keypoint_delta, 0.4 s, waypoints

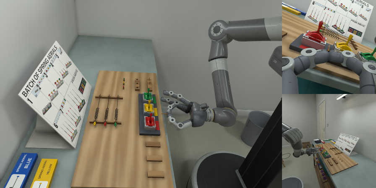R 173 647 714, -100 0 -6, -5 -34 94, 0, tips 0 -11 158, 30 95 176, 0 7 161, -30 97 176. Base. Camera 708, 5 60 80, 100 -8 0

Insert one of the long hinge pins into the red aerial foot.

R490505483501499493500499493t500515490i500500500m500477484r500500500 B500500500
